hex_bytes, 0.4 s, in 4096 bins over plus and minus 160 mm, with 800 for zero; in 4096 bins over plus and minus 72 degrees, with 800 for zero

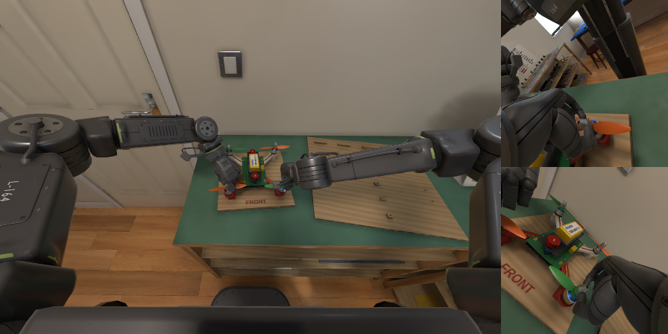R 116 472 324, 0 100 -1, -12 1 99, 5, tips 15 26 90, 15 50 91, 6 38 53, -9 36 47, -18 35 43. L -76 474 310, 0 100 0, -71 0 71, 5, tips 16 -26 90, 15 -50 91, 6 -38 53, -9 -35 47, -18 -35 43. Base. Head 0 50. Camera 566, 0 77 64, 100 0 0

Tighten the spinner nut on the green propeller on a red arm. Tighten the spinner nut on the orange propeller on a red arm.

8038018067FB7F6755E908017738387EC8A28448008008008107F081180080080080480E7FD7FF805749E7F80489C8417DC75D859800800800800800800800800800800800800800800
